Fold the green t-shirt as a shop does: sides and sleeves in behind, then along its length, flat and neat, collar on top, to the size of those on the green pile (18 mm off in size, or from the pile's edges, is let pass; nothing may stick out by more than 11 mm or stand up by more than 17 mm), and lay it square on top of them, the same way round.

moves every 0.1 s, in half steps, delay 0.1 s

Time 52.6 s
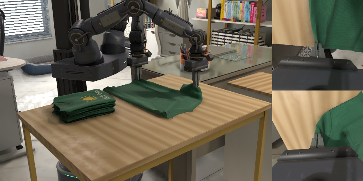C519 R567619610501600501421501439002e500526631 L499628671501600501421502438004e507501708

R476466484504500496500 L492488496504500494500
R474468482504500494500 L492490496504500494500
R474470482504500494500 L492490496504500494500
R474474482504500496500 L492492496504500494500
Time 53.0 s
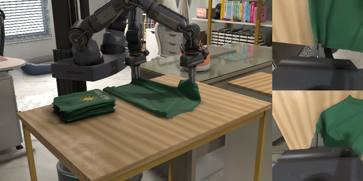C519 R561612606505600504421507439002e492516626 L498625669506600504421507439004e502499706

R474480482504500496500 L490494494504500496500
R472486482506500494500 L490496496504500494500
R472488482506500492500 L490496494506500492500
R470490480506500490500 L490496494508500490500
